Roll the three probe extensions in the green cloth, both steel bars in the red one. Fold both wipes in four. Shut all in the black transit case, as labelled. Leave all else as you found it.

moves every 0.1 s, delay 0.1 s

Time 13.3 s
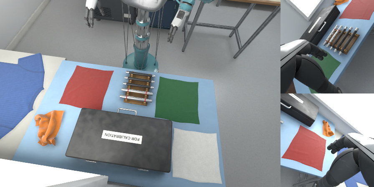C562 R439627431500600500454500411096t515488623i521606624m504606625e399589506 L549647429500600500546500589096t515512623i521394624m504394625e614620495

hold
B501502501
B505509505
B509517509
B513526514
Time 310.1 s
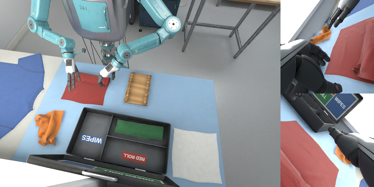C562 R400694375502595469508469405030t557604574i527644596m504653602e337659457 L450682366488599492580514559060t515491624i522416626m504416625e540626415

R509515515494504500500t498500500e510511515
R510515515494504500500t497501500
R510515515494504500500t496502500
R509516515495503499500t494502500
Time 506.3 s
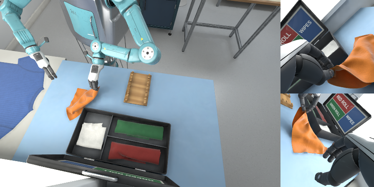C562 R372674371511598483555479419039t515520624i521574626m504574626e309630456 L438680354496597476514524596000t515456622i522444625m504445624e512624367

L517516506501501500500
L517517507501502500500
L517517507501502499500
L517517508501502499500
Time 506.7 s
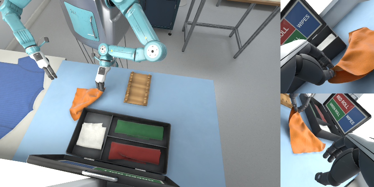C562 R372674371511598483555479419039t515520624i521574626m504574626e309630456 L445687357496597478517523596000t515456622i522444625m504445624e518623371

L516516507501502500500
L516514506501502500500
L514512505
L510510504501501500500
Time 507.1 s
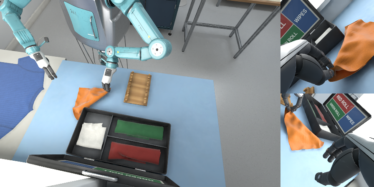C562 R372674371511598483555479419039t515520624i521574626m504574626e309630456 L452693359496598479519522596000t515456622i522444625m504445624e523622375

L507507503
hold
hold
L500500500
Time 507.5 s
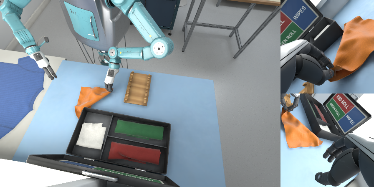C562 R372674371511598483555479419039t515520624i521574626m504574626e309630456 L454695360496598480520521596000t515456622i522444625m504445624e525622376

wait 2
L499500499 B500500501
L497500497500501500500 B499499503
L496500496 B498498506
L495500495500502500500 B497497508
L494500494500502500500 B497496510
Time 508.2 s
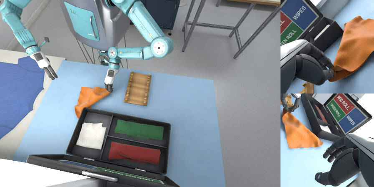C562 R374674371512598483556479420039t515520624i521574626m504574626e309630455 L454695360496598480520521596000t515456622i522444625m504445624e525622378

L493500493500503500500 B497495512
L492500492500503500500 B496495515
L491500490500503500500 B495494516
L490500489500504500500 B495494517
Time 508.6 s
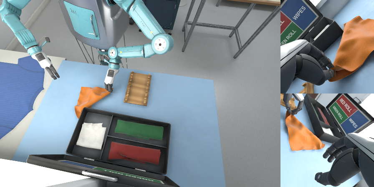C562 R377674371512598484560479422039t515520624i521574626m504574626e308630452 L454695360496598480520521596000t515456622i522444625m504445624e526622383

L489499488500504500500e494497493 B495493519
L488500488500504500500 B495492521
L487500487500505500500 B494492521
L487500487500505500500 B494492522
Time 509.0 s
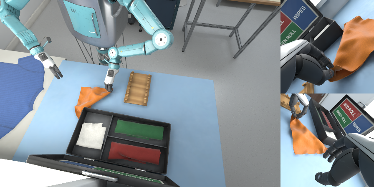C562 R381674372513598484564479426039t515520624i521574626m504574626e308630448 L453695360496598480520521596000t515456622i522444625m504445624e527621390

L488499486500504500500 B494492523
L487500486500505500500 B494492523
L486500486500505500500 B493491522
L487500487500505501500 B493491522
